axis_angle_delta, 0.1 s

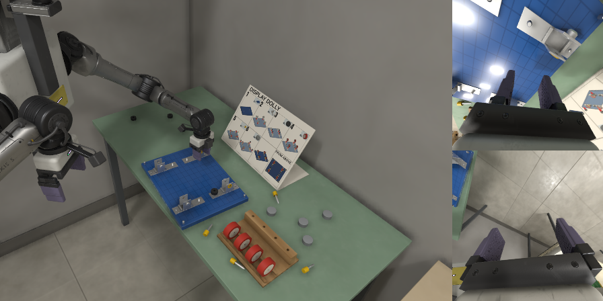R 311 -323 473, 0 0 -100, 0 -100 0, 94. L 529 262 101, 0 0 -100, 55 84 0, 45. Base. Camera 710 -853 1052, -5 77 -63, 99 12 6

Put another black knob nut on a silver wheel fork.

right position: 0.0 0.0 0.0; rotation: -0.97 0.26 -0.02 0.1
left position: -3.1 5.8 -0.1; rotation: 0.00 -0.01 1.00 7.1
base: 0.0 0.0 0.0
